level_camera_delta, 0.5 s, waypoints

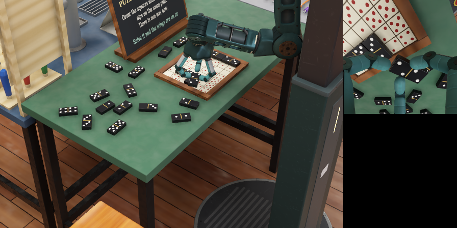R 76 1105 1516, -7 100 2, -23 1 -97, 34, tips 0 -25 136, 23 13 137, -21 12 137. Base. Camera 1168, 0 64 77, 100 0 0

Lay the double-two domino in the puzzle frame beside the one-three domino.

R530525540499549502485t500500500i495498498m504498498 B500500500
